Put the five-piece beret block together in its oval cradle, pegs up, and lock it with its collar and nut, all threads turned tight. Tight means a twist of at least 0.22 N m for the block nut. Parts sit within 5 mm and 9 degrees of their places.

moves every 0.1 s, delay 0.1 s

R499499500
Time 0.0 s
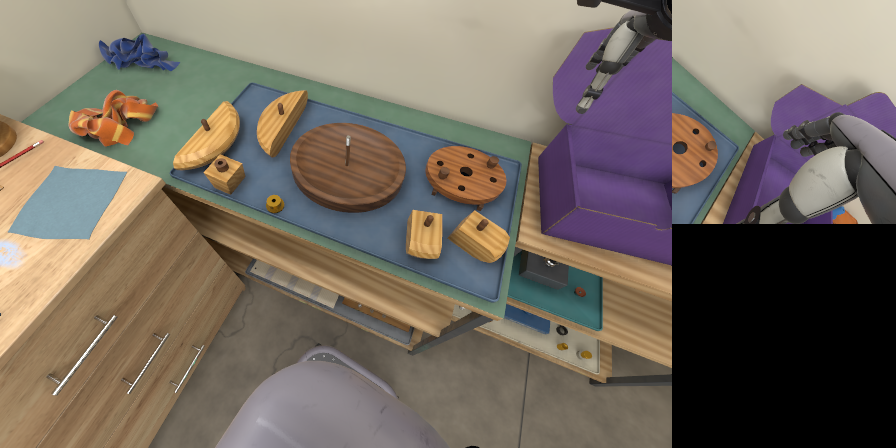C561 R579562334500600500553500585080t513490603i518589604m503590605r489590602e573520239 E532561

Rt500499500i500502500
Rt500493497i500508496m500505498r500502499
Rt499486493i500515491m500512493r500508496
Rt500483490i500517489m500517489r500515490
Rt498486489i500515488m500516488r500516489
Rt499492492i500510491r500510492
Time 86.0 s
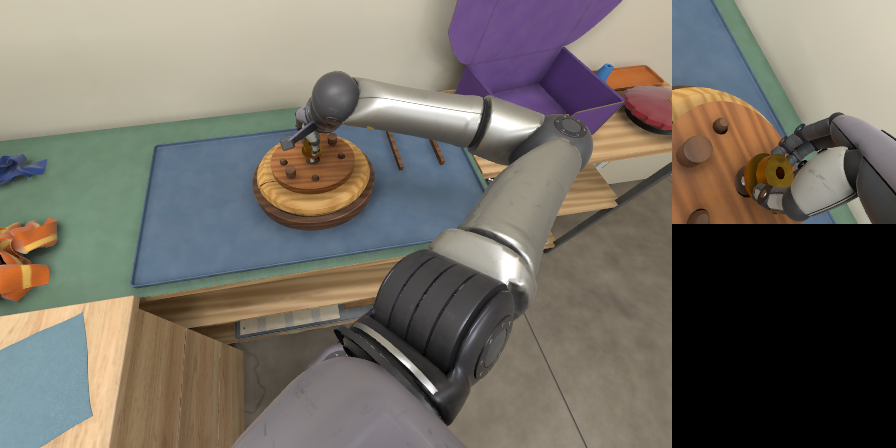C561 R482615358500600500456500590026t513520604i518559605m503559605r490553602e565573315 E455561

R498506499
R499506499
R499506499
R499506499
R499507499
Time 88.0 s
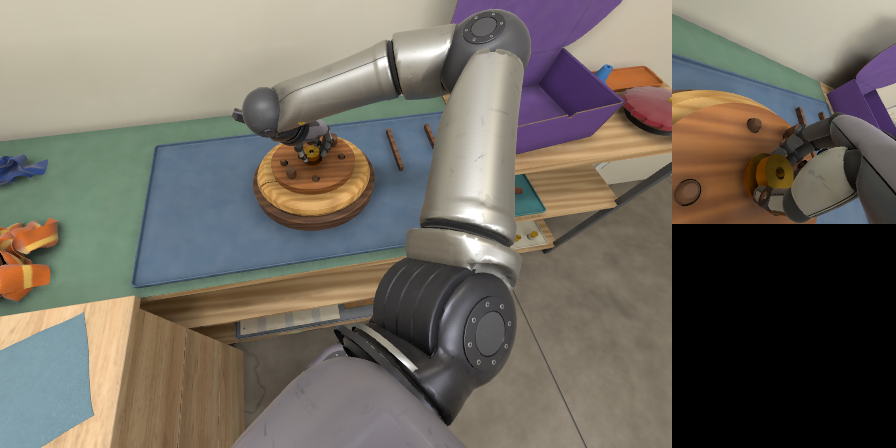C561 R482621359500600500572500570026t511519604i517558605m503558605r490553602e534549327 E455561

R500499499500571500500
R500499499501570501500e471507503
R500499499501570501500
R500499499501570501500
R500499499500571500500
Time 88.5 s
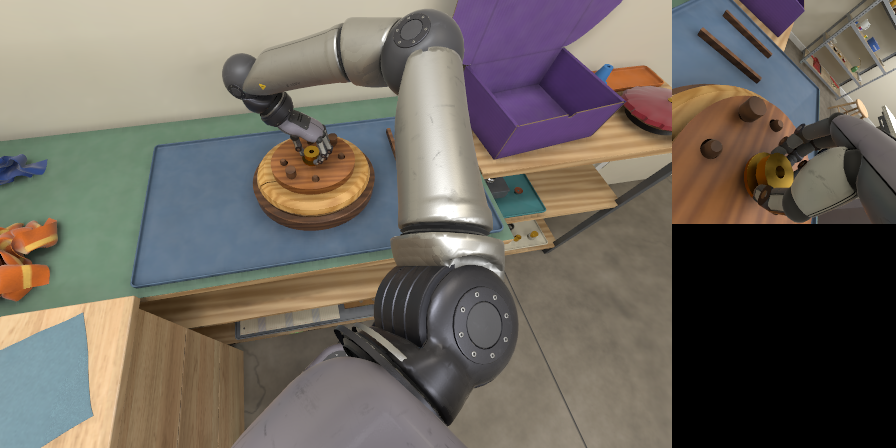C561 R483621359500600500597500475026t512520604i518558605m503559605r490553602e519551329 E455561

R501499499500571500500
R501499499500571500500
R501499499500570501500
R500499498500570501500
R500499498500571501500
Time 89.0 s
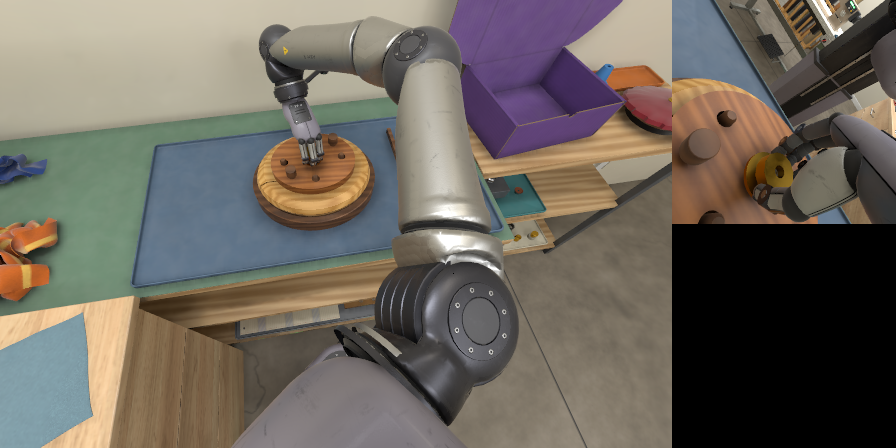C561 R483621358500600500529500404026t513520604i518559605m504559605r490553602e522556330 E455561

R500499498500571500500
R500499498500571500500
R500499498500571500500e567515479
R500499498500571501500
R500499498501571501500
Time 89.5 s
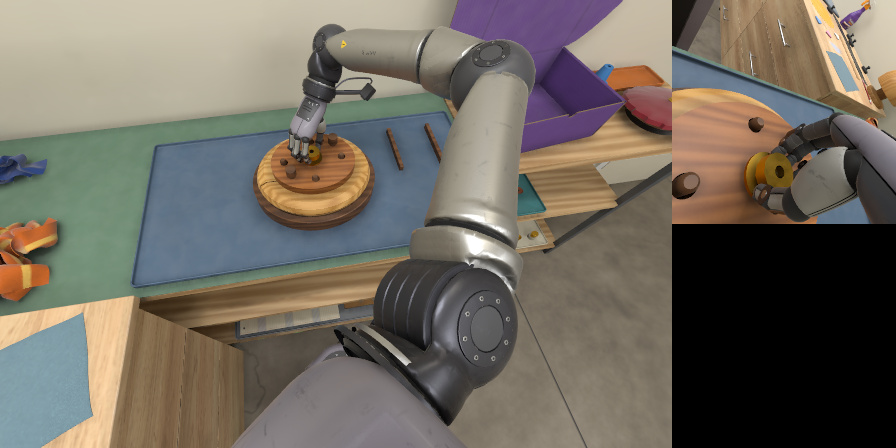C561 R483621358501600501433501426026t513520604i518559605m503559605r490553602e545558326 E455561

R499499498501569501500t504514497i499490498
R498499498501561502500
R497499498501548503500t503510498i499491498m500494499
R498499498501518502500t501504499i500497499m500498499
R499499498501487500500t499500500i500501500m500501500r500501500
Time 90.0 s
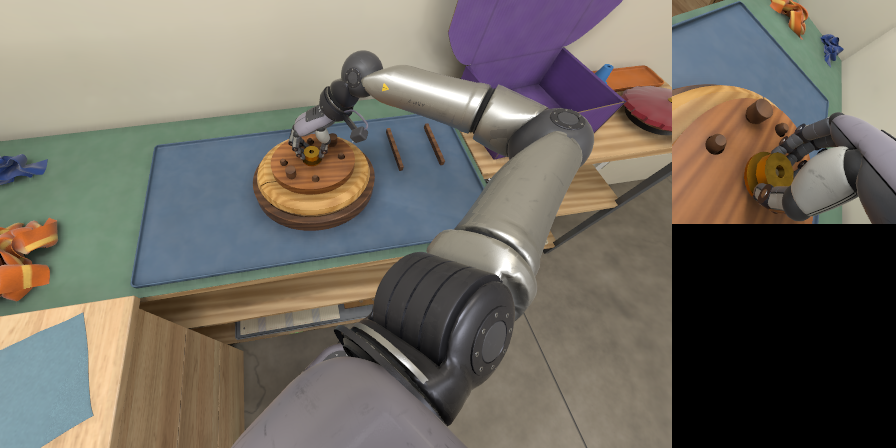C561 R482621358500600500400500509026t513520604i518559605m503559605r490553602e565573315 E455561

R500500498501458499500t500499500i500503500m500503500r500503500
R500500499501442499500t500497500i500503500m500504500r500504500
R500499500500433500500t500496500i500504500m500504500r500505500e450460529
R499498501500429501500t500493500i500505500m500506500r500511500
R498498500499426501500i500504500m500506500r500511500
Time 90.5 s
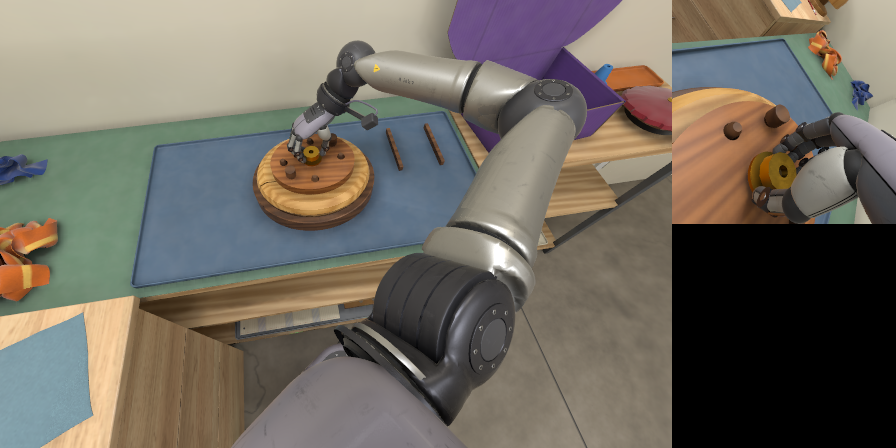C561 R483622358502600501408502461034t512517604i518563605m503564605r490557602e556563321 E455561

R497499500499426501500m500503500
R498499499499426500500
R498499499500426500500m500499500
R499499500500426500500
R500499500500426500500
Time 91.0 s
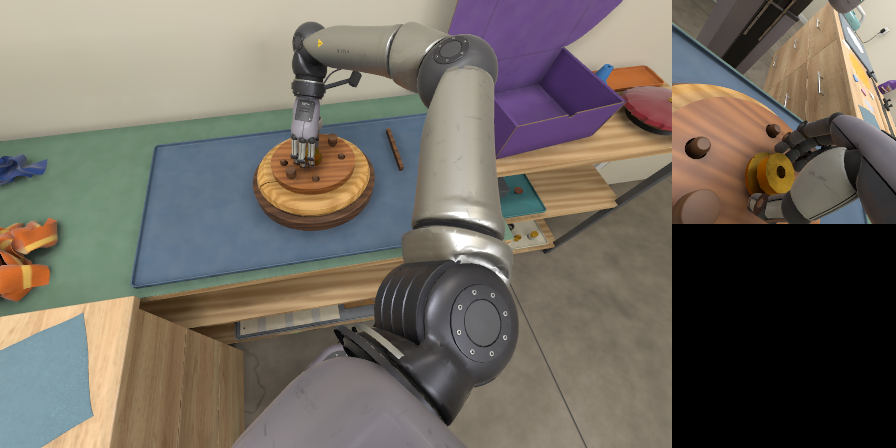C561 R483621358500600500490500401043t512512604i518567605m503568605r490568602e530557330 E455561

R500499500500427499500
R500498500501427499500
R499498500501427499500
R499498500501426499500
R498498500500426499500
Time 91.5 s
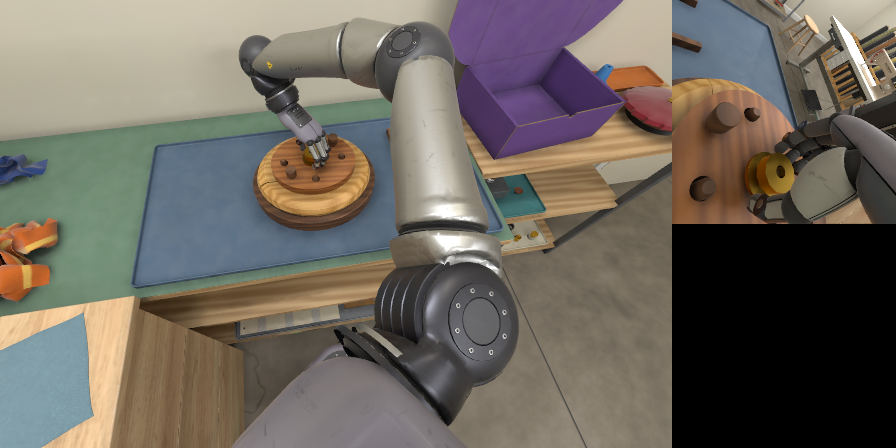C561 R483621359499600500588501452043t512512604i518567605m503568605r490568602e519552329 E455561

R498498500500427499500
R499499499500427500500
R499499498500427500500
R499499497500427500500
R498499497500427500500
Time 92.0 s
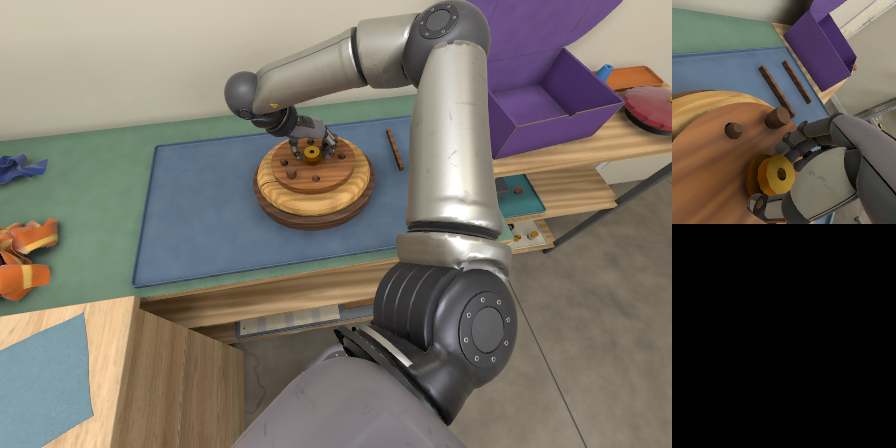C561 R482621359500600500584500554043t512512604i518567605m503568605r490568602e531547327 E455561

R498499497501427500500
R499499497501427500500
R499499497501429499500e572555478
R499500497501431499500t500502500i500498500m500498500r500498500
R499500498501438500500t500505500i500495500m500495500r500495500
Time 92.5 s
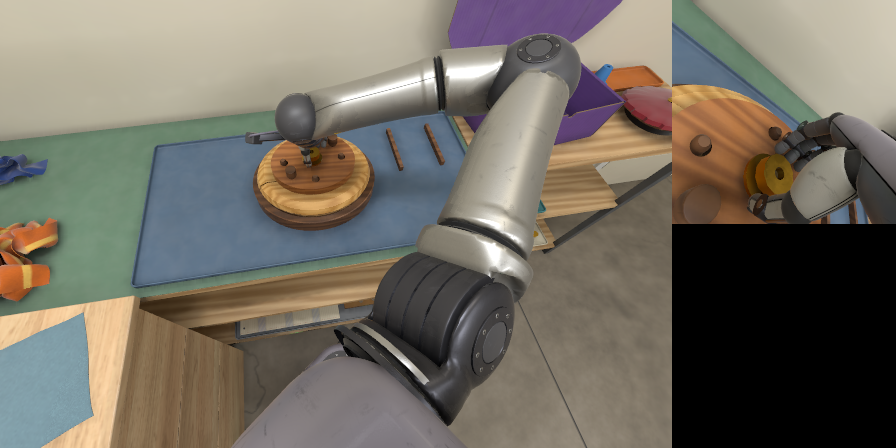C561 R482621358500600499495501600043t512512604i518567605m503568605r490568602e558562320 E455561

R500499499501446500500m500495500r500495500
R500499499501462500500t500505500i500495500m500495500r500495500
R500499500501478500500t500504500i500495500m500495500r500494500
Rt500504500i500495500m500495500r500494500
Rt500504500i500495500m500495500r500494500
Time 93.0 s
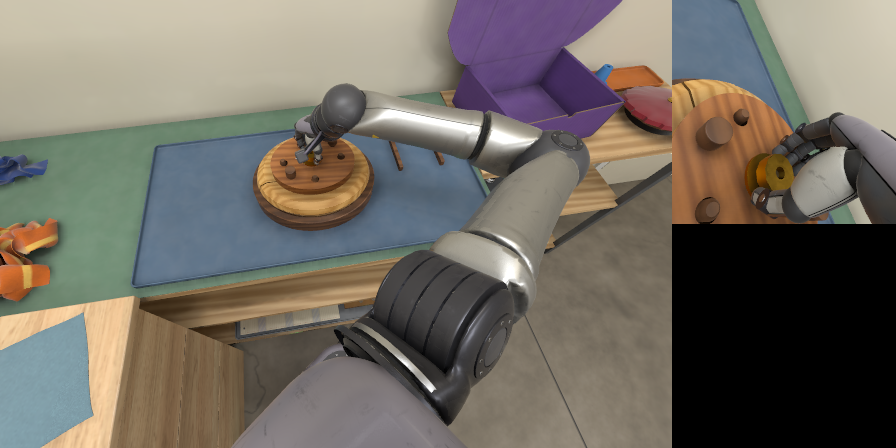C561 R482621358500600500439500580030t512517604i518560605m503561605r490560603e567579313 E455561

Ri500498499m500499499
Rt501509498i500496499m501498499
Rt501515496i499493498m501497498
R499500499500501500500t501515496i499492498m500496499
R499500499500510500500t501515497i499490498m500494499r500498500
R499500500500524500500i500490498
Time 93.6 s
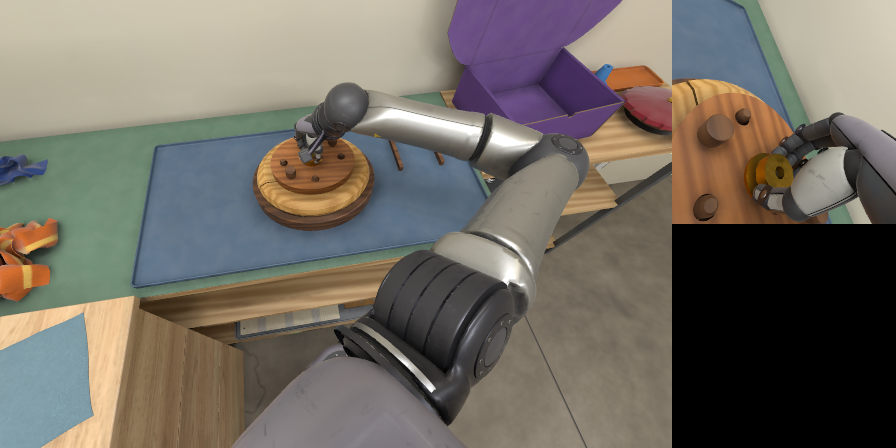C561 R482621358499600500438500578027t513520604i517559605m503560605r490555603e567579313 E455561

R499500500500541499500t501515496
R499500500500554500500t502515496e466438525
R499500501500564500500
R499500501501569500500e434440527
R499500501501572500500
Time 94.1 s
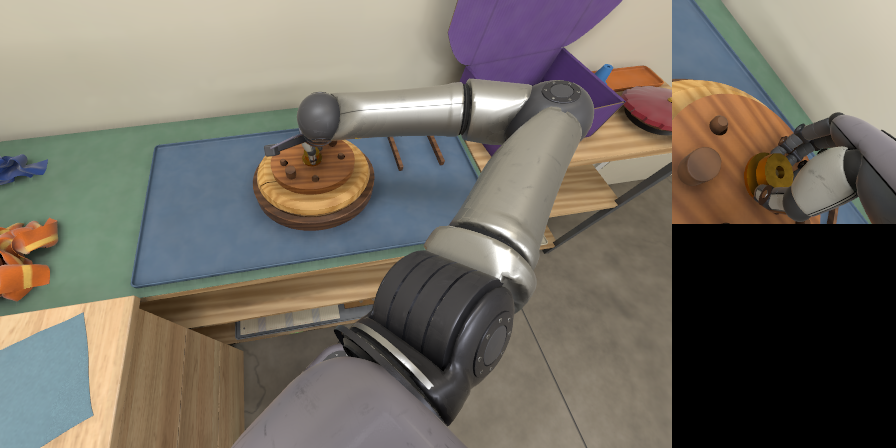C561 R482621358500600499490501599026t512520604i518558605m503559606r490553602e558561320 E455561

R499500501501573500500
R499500501501574501500
R500500500501574501500
R500500500500574500500
R501500500500574500500
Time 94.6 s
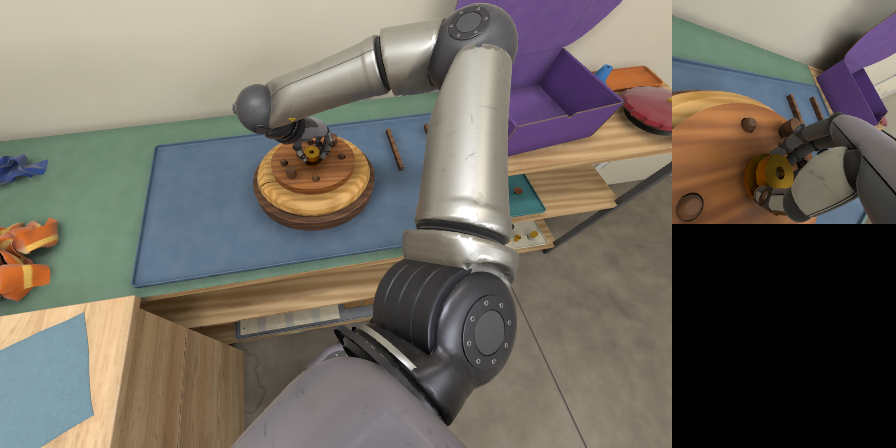C561 R482621359500600501587500549026t511519604i518558605m503558606r490553602e526549328 E455561

R500500500500574501500
R501500499500574501500t505516496
R501500499500573501500
R501500499500573501500
R501500499500574501500
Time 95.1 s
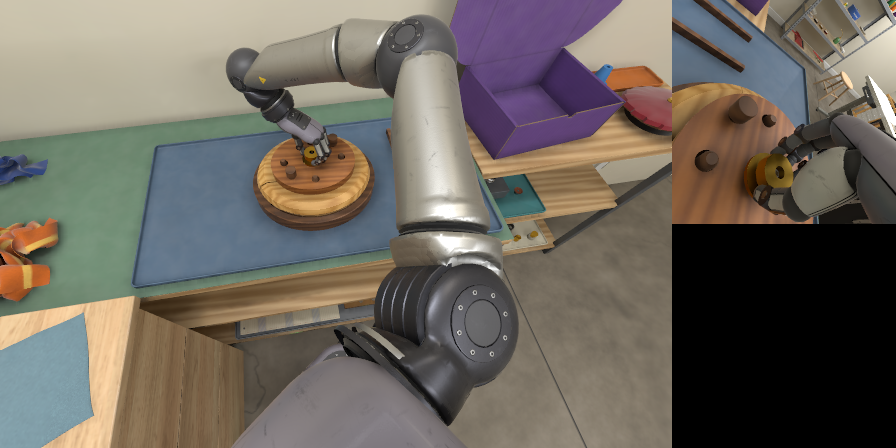C561 R483622359500600500590500457026t512520604i518558605m503559606r490553602e518553330 E455561

R501500499500574501500
R501500499500574501500e534512500
R501500499501574501500
R501500499501575501500
R501500498500575501500t501515496
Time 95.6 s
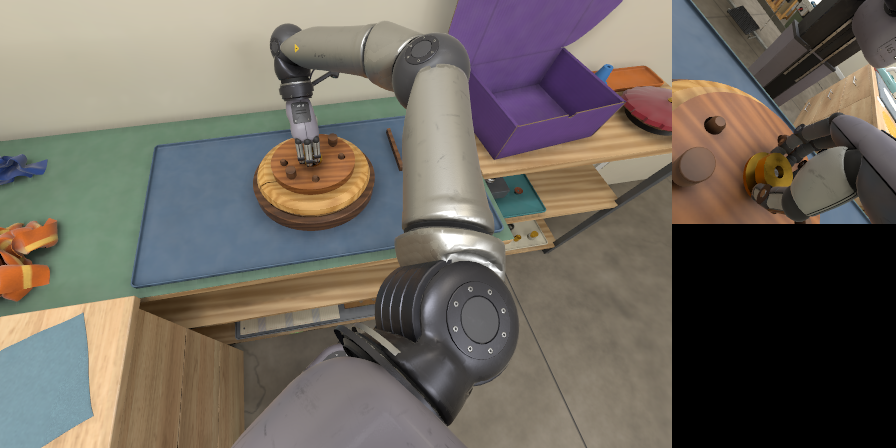C561 R483621358501600501507500400026t514520604i518558605m503558605r490553602e526558330 E455561

R500500498500575502500
R500500498500575502500
R499500499501574502500
R499500499501573502500
R498500499501568503500
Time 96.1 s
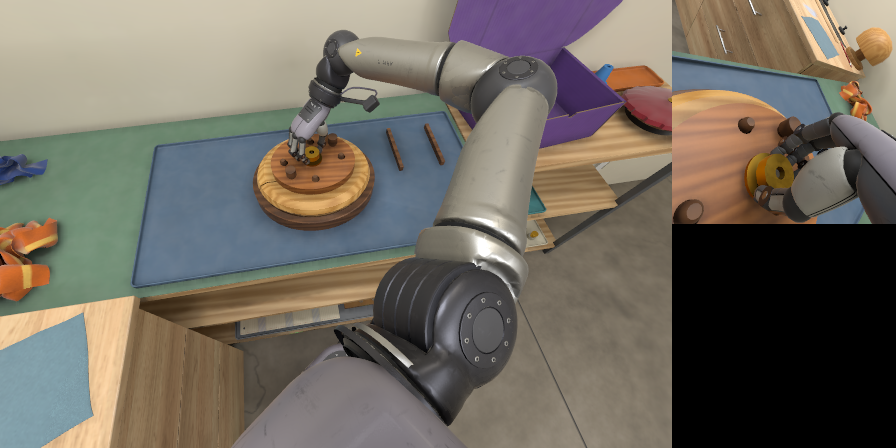C561 R483621358502600500416502446026t511520604i518558605m503559605r490553602e552562323 E455561

R498499499501559503500
R498499499501539503500t503508499i499495499m500497499
R499499499501507502500t500501500i500499500m500499500
R499500499500476501500t500499500i500501500m500501500r500502500
R500500500500452500500t500498500i500503500m500503500r500503500
